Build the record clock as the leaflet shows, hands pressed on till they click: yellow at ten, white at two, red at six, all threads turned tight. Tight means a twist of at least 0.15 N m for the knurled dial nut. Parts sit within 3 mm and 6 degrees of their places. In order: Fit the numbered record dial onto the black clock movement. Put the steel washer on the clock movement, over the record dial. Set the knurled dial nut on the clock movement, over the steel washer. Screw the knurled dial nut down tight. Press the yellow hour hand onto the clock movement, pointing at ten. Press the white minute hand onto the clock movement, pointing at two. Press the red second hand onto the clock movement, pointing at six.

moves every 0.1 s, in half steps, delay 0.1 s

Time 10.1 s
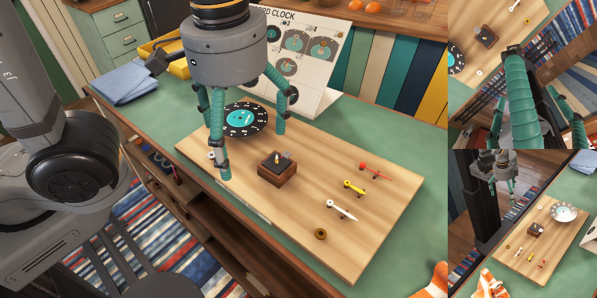C545 R498579328500600499568500427128e442491314

hold
B500495500
B500482500
B500466500
B500457500
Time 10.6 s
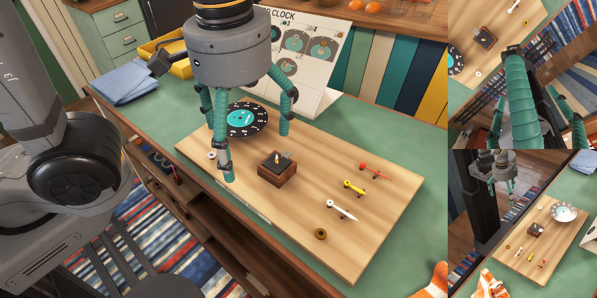C545 R500579326500600499568499427128e444491312

B500459500
B500472500
B500489500
hold
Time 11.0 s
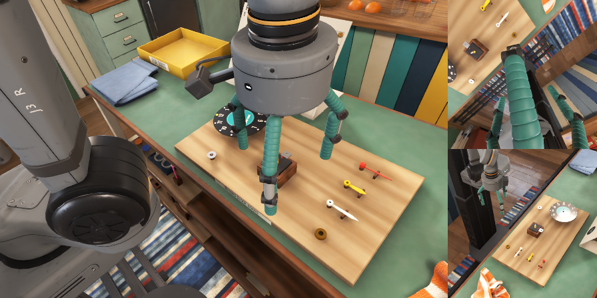C545 R512579313499600500568500427128e455491300

hold
hold
hold
hold
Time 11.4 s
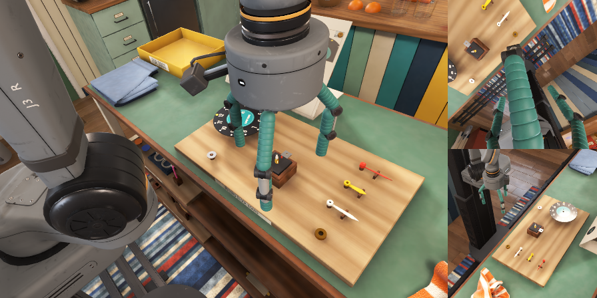C545 R511579314500600499568500427128e455491300

hold
hold
hold
hold
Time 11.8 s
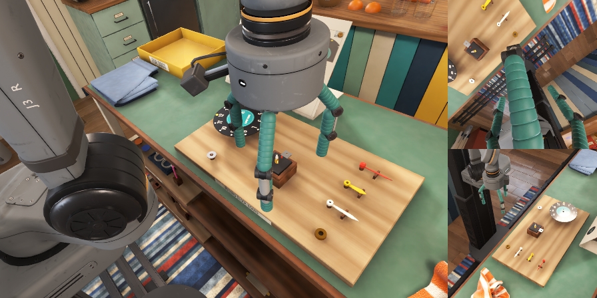C545 R511579314500600499568500427128e455491300

R500500502
R503504512500496500500
R511510527502492498500
R518516544501486496500e515500526
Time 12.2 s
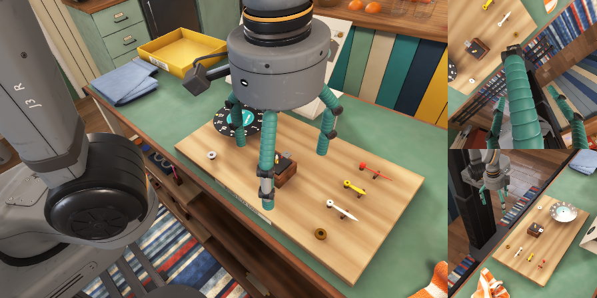C545 R512579316500600500570500428128e456491301

R522522562501482496500e521500542
R522528582503478496500e526502549
R522532598503474494500e527504557
R520536612505472491500e524504567
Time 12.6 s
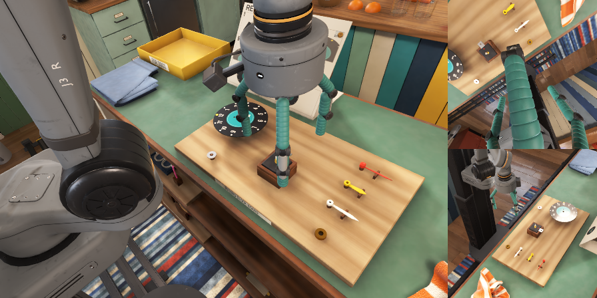C545 R516585331503600502580499439128e461491309

R514540625507470489500e522504576
R503544635507466489500e516506583
R493544640509466489500e509508588
R481546641509468489500e501510591
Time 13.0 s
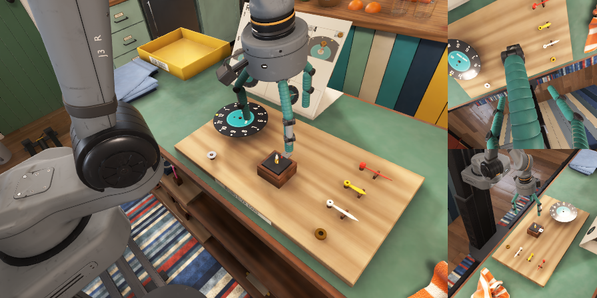C545 R519594358508599507592495460128e467492325

R471546641509468489500e495510589
R460544636509468489500e489512588
R453540625509472489500e480512583
R449538611509474491500e475512576
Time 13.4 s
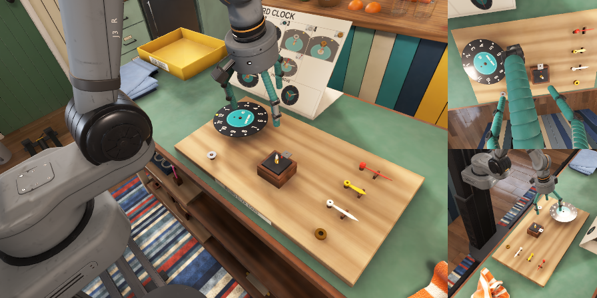C545 R512604388512598514598490482128e467495345

R448534597509476491500e474512568
R450530583507480491500e473512558
R456526568505484493500e476510547
R462520551505486495500e478510537
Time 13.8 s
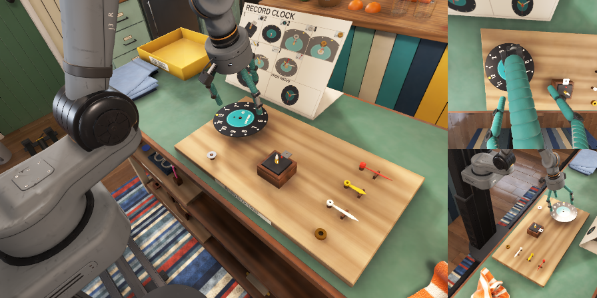C545 R501612408515596521599485498128e461498361

R472512536503490496500e483506524
R484506518e492502513
R495502507502498500500e497500504
hold
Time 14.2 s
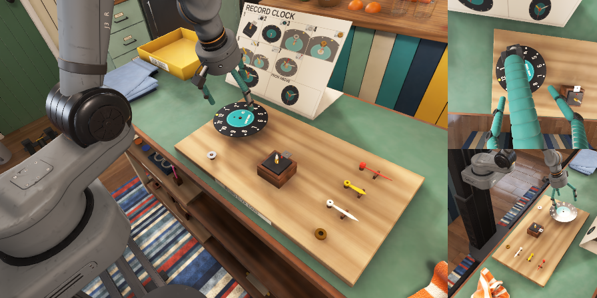C545 R496614414516596524598482503128e458499367

R500500500
hold
R500502502498500500460
R502514502493500505460
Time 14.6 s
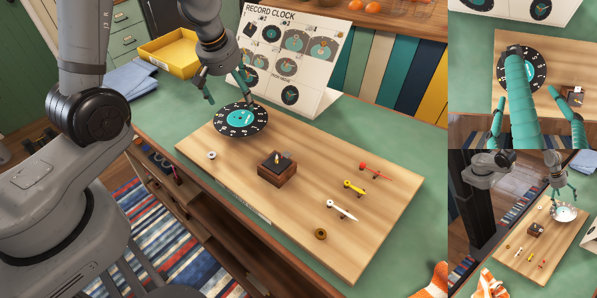C545 R496614414516596524598483504128e458499367

R502530504487500508460
R505542505481500512460
R503544506478500515460
R504544503479500513467
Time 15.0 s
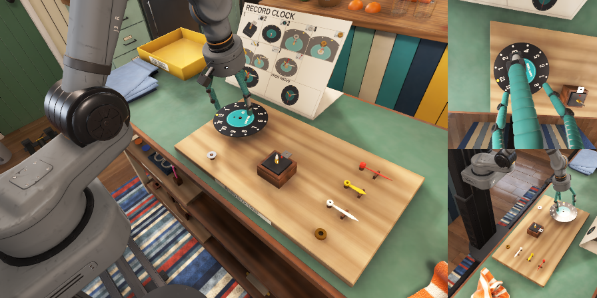C545 R497621415509599513599491505101e462504373

R502544504481500510500
R500536502487500508500
R502528502493500505500
R502522502
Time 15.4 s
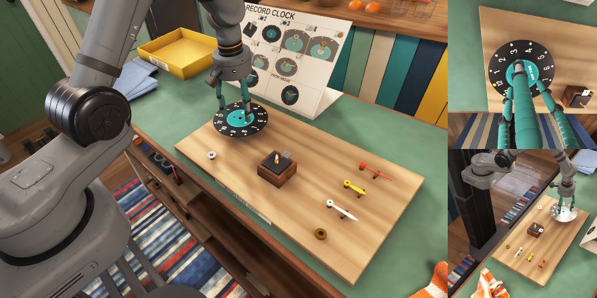C545 R497630416501600501600499506072e469514382

R500518500500504500500
R500512500500526500500
R500504500500554500500
R500504502500578500500
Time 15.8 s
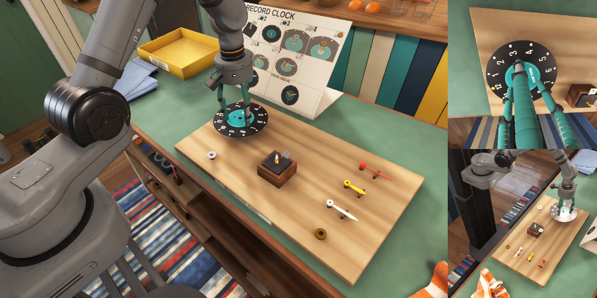C545 R497633416500600500600500492072e470516384

R500504502500592500500
R500504500500600500500
R500504500500602500500
R500504500500602500500
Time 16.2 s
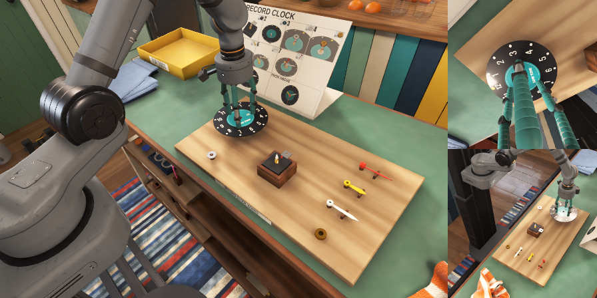C545 R497633416500600500572500431072e469517385

R500504500500604500500
R500504500500604500500
R498504500500600500500
R498504500500588500500
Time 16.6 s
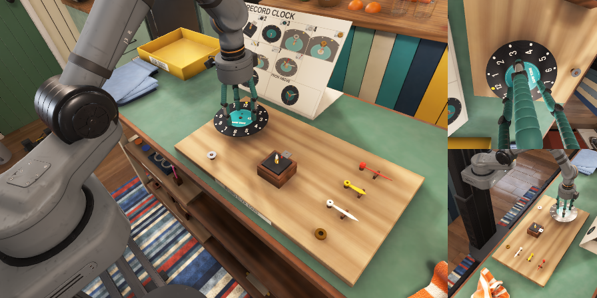C545 R498633416500600500503500400072e467518385

R500504500500574500500
R500504500500544500500
R500504500500516500500
hold
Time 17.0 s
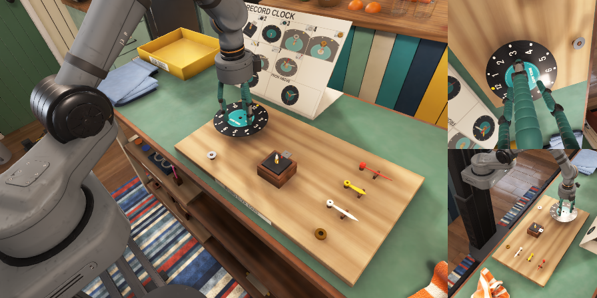C545 R497633416500600500461500408072e466518386

hold
R500484496506498501490
R499464490515498504490
R498462480525496509460
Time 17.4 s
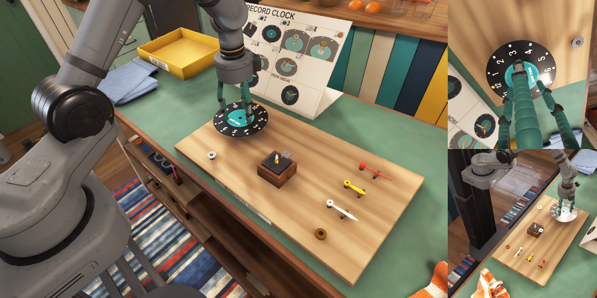C545 R497630416499600503461502408070e466517385

R497474472532494514460
R499480472534494516466
R499482474536496514500
R497486472537496509500
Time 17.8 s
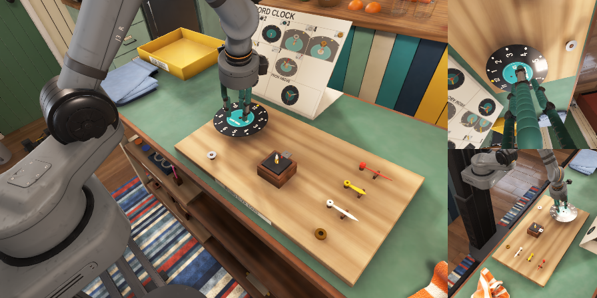C545 R496625410490596525463520409038e470509372

R494488470537496505500
R496490470536496500500
R497492472535498494500
R494496470535500490500
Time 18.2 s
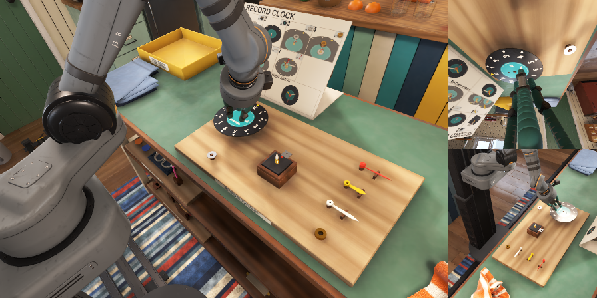C545 R495622404487586550464543417026e475508359

R492498469534500486500
R494500467534500480500e511528440
R494502467533502476500e510540434
R492506465533504474500
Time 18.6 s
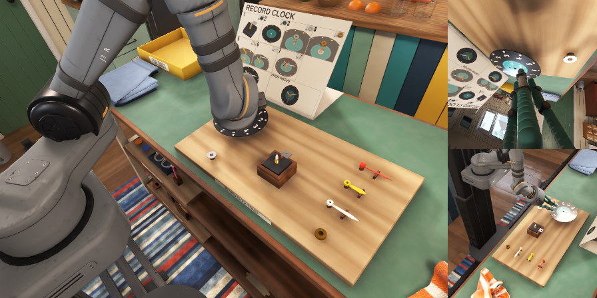C545 R493622397498570571470567432026e478512347

R493506463533506474500
R493506463533506472500
R492506465531508470500
R493506473523506475500
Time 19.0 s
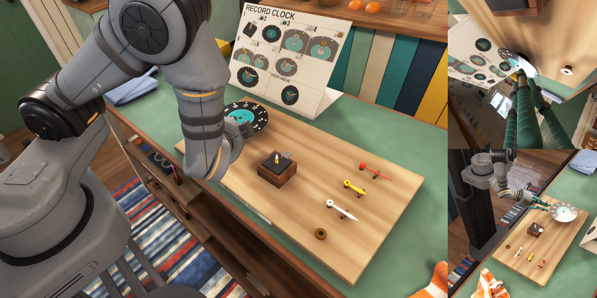C545 R491623389514549586483587454026e481525329

R494504481516504484500
R497502490
R500502496502500498500
hold
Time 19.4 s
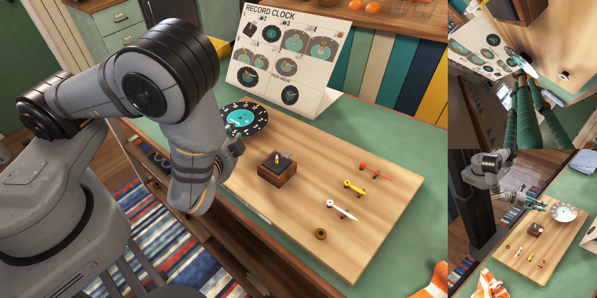C545 R490623386522538590491593464026e482537316

hold
R499522506508498499500
R499544512516498496500
R498558516520500496500
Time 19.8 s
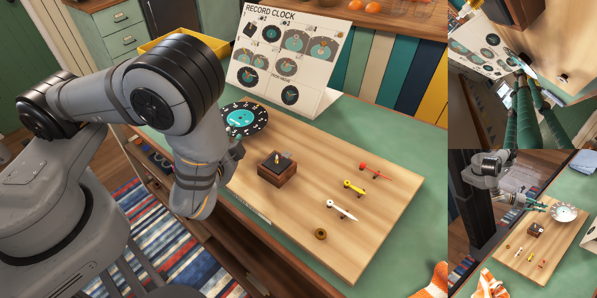C545 R490626387521533592492594467026e483540315

R498558520520500496500
R501540526514500496500
R504520534508500499486
R506504535506502499500
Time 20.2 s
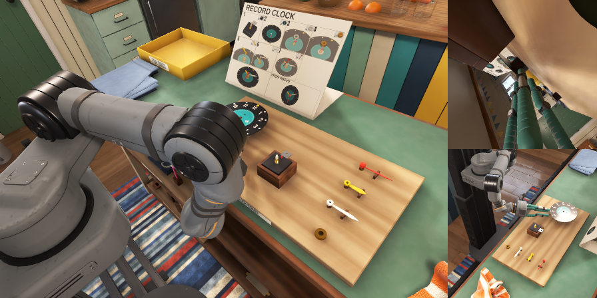C545 R490636392522520595496598480026e487563315

R506496533506502497500
R505488524510500497500
R503482512514500496500
R502488502510500499500
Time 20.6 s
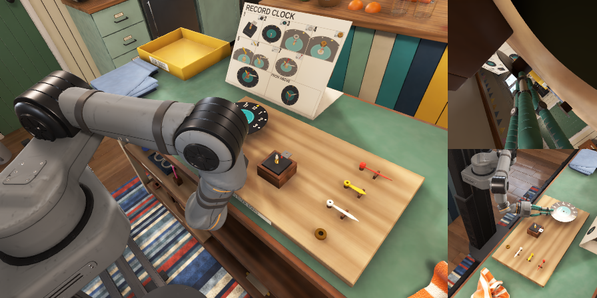C545 R491635398522514596497599487012e489567322

R500496500
hold
R500500500500500500488
hold
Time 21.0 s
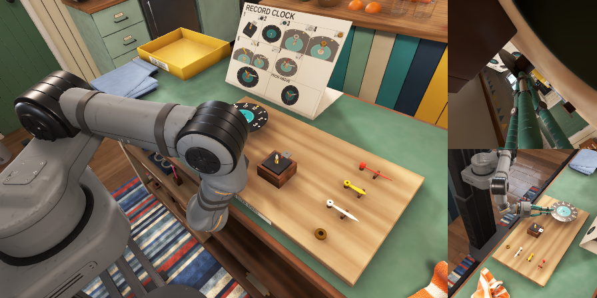C545 R492634398522511597497599489012e489568322

hold
hold
hold
hold
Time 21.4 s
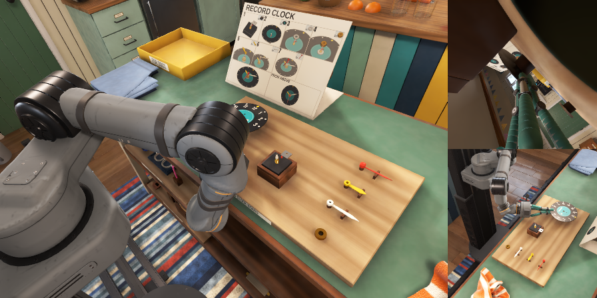C545 R492634398522511597497599490007e489568322

hold
hold
hold
hold
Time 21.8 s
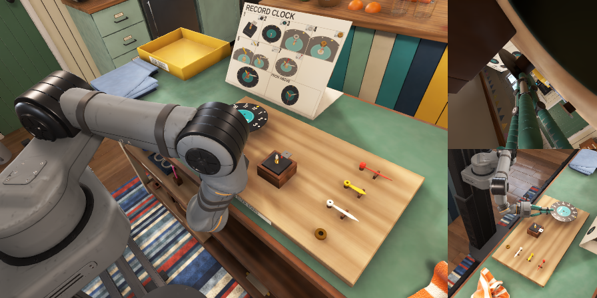C545 R492634398522510597497599490006e489569322

R501478494
R506454485
R517434462498500500500
R529426438498500500500
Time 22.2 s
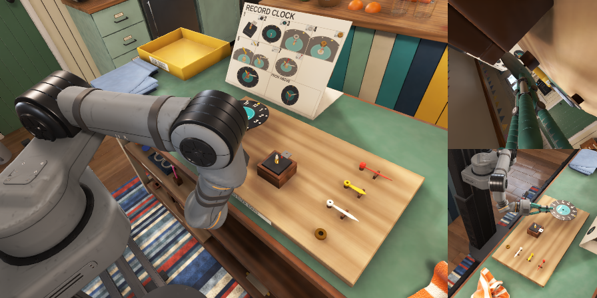C545 R492627396522512597497599488005e489563321

R538432417
R544444404502498500500
R551460395
R553474393
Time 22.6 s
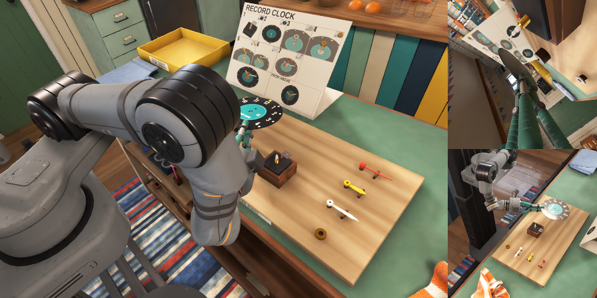C545 R501614377522514597497599487005e486546307

R555486392504498500500
R551492395
R543494412504500500500
R534496431
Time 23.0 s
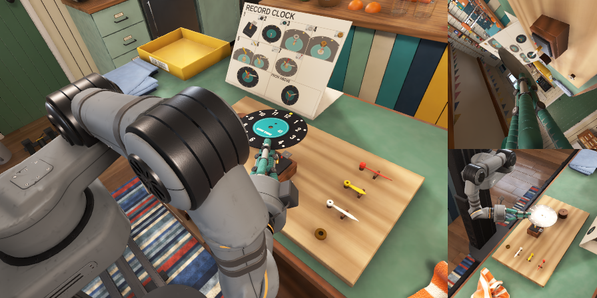C545 R512611354521512597497599488005e488544293

R523498457
R513500476
R507500489
hold
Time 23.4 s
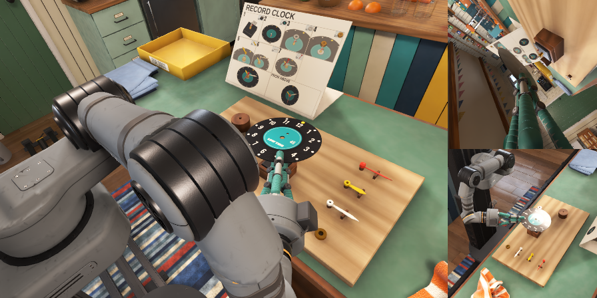C545 R517611345521511597497599489005e489545287

hold
hold
R492522503502498498500
R487546506504498498500
R489556505
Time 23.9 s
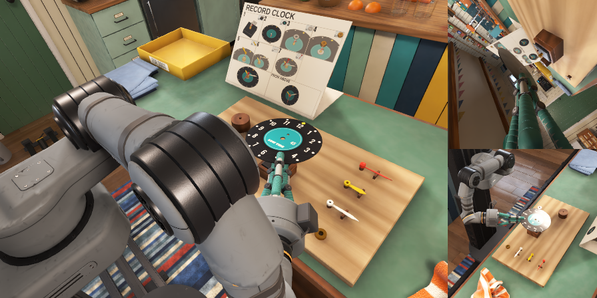C545 R516612345521511597498599489005e490547286

R492556503502500500500
R494550501500498500500
R498540500
R500524500
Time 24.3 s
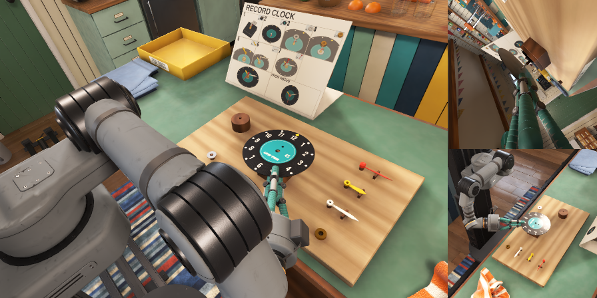C545 R514624346520508598499600492005e492560283

Re493504505
hold
hold
hold
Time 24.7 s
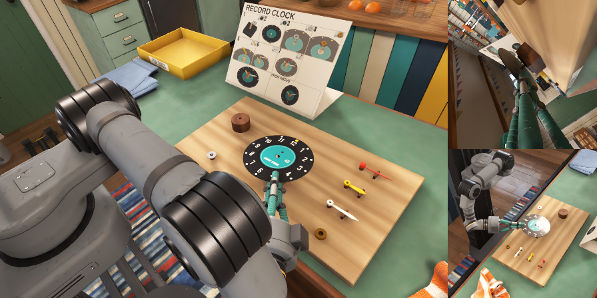C545 R514627346520509598499600491005e491563284

R500500500
hold
R498504500
R498508500
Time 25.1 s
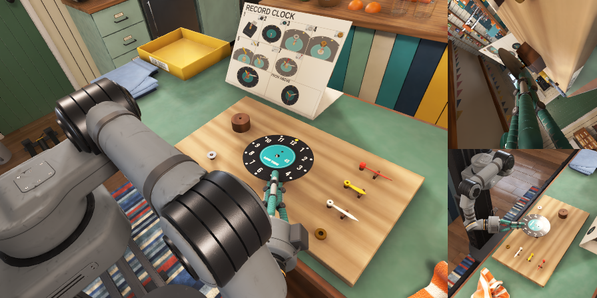C545 R514627346520509598499600491005e491563284

R500508498
R500510500
R500510500
R500510500
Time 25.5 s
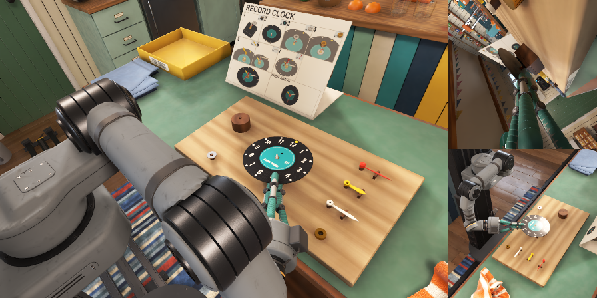C545 R514629346520509598499600492005e491564283

R500510500
R500510500
R500510500
R500508500
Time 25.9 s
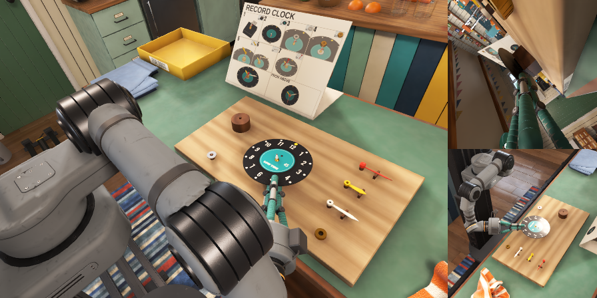C545 R514631346520508598499600492005e492567283

hold
hold
hold
R500504500494500501514
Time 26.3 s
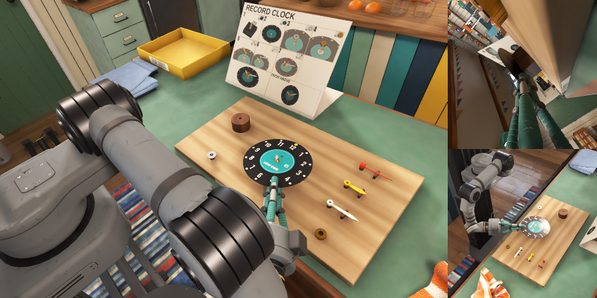C545 R514632346520507598499600493005e492568283

R500508498492500503520
R500510498490500503500
R501510496488500501500
hold
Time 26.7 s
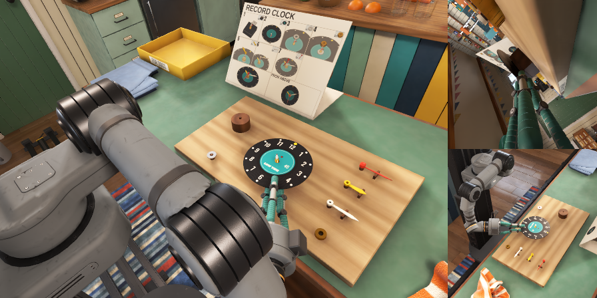C545 R514633346520512597498599488021e491566283

R500502500
R500502500
hold
R500500496
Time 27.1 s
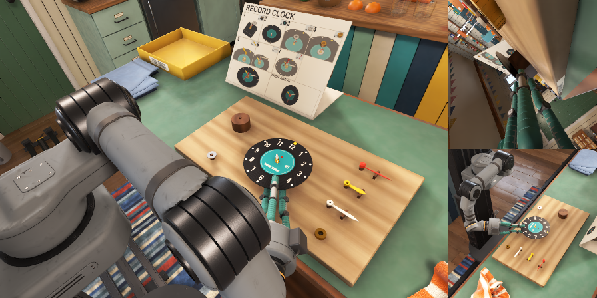C545 R514634346520515597497599485026e491565284

R495498478496500500500
R491492461492500501500
R493476459486500504500
R492462471480500504515
